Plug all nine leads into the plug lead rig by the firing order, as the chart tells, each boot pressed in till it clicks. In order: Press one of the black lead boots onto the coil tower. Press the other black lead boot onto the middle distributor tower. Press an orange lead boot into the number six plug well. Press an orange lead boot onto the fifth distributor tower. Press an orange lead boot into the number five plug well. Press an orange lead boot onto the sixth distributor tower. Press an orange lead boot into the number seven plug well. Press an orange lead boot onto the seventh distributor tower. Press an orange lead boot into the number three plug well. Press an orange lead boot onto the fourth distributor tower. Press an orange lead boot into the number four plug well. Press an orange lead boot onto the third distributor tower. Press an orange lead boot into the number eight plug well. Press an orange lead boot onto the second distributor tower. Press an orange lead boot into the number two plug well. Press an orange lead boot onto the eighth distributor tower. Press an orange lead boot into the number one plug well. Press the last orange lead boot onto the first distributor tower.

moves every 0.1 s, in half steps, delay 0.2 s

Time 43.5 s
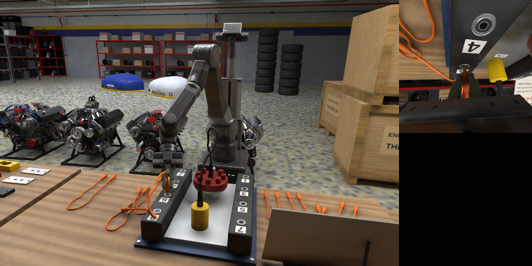C517 R472618463504568427600499505014e507505552

R501512504
R501514504
R500516502
R500516502
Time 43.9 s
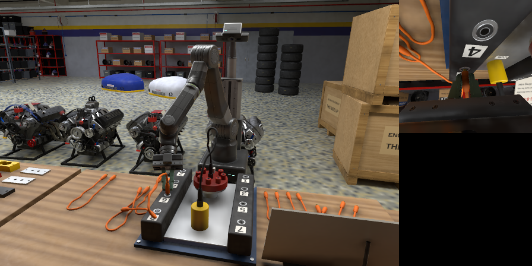C517 R472620463505567426600499505014e506505551

R500520502
R500524502
R500522502
R500526502
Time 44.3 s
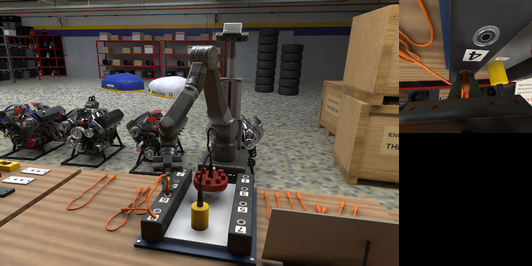C517 R472621463505567426600499505014e505506550

R500530502
R500500500502500500500
R500502500504500499500
hold
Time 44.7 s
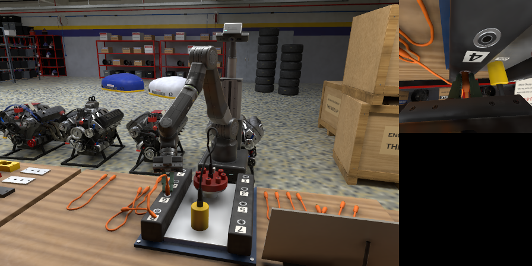C517 R472621463505566425600499505014e505506551

hold
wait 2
R500498502500500500500
hold
hold
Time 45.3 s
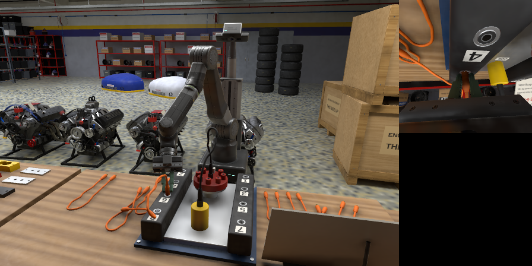C517 R472621463505567426600499506014e505506551

hold
R500498502500500500510
hold
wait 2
R502500502
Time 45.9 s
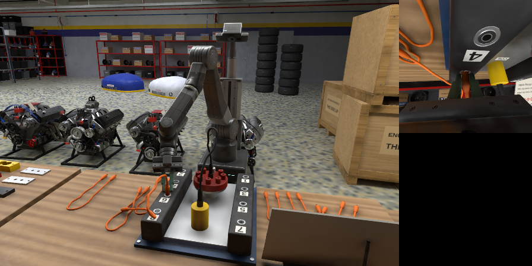C517 R472621463505567426600498506024e505506551

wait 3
R501492514502500502500
R500484529
R497470550502500502500
R490464566505498503503
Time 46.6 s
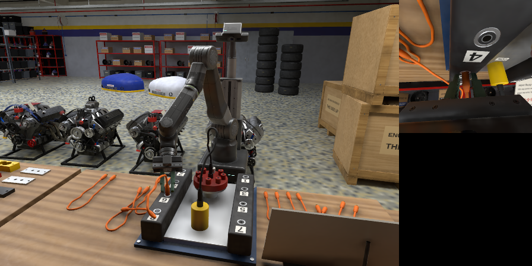C517 R472621465505568427600499506024e506505553

R472472570514494507500
R454490561523490513507
R438510544531486520500
R430526527538482522500
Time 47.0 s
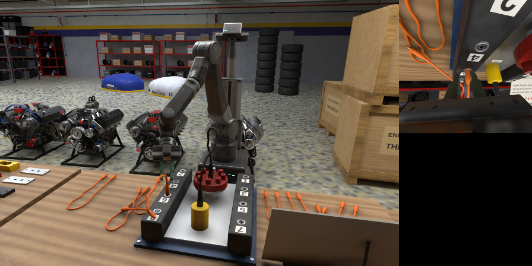C517 R468615478504573432600503509024e509500562

R436536506542480524500
R446532489540482524500
R468518486526490517500
R489506494510496508500
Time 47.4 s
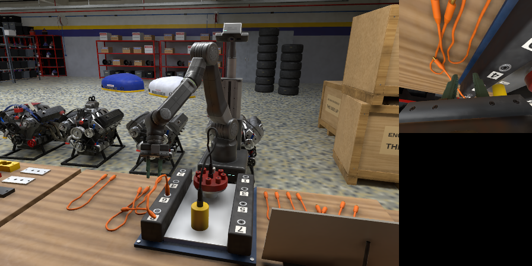C517 R454620483499589455596514525031e505505554

hold
hold
hold
hold
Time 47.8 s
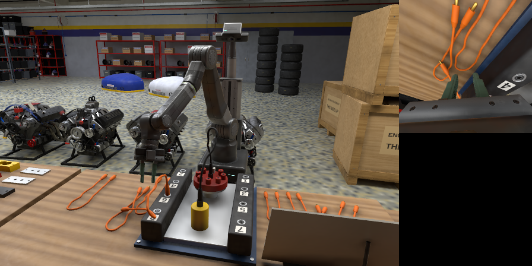C517 R451622481496592462594517529031e505506552

R495504495503496505500
R483510489509492512500
R471520480519486520500
R461528474525480529500
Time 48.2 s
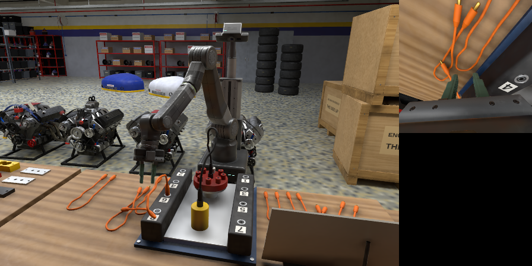C517 R449623480493593465592520533031e504507549

R452530467528476533500
R450530466528476535500
R454532467526478533500
R462534467522482528500
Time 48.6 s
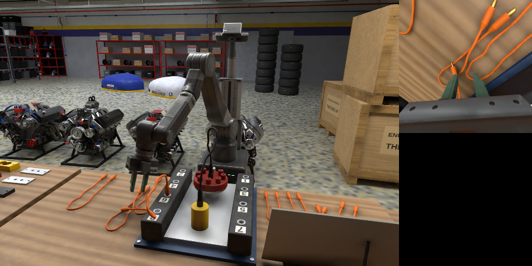C517 R439630473476595481580531552031e502516537

R473538471514488519500
R484540475506494511500
R494530483503498505500
R500520490
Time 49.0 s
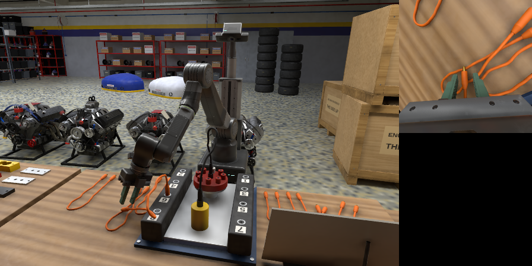C517 R433638466463592490569534564031e499525527

R501510496
hold
hold
hold
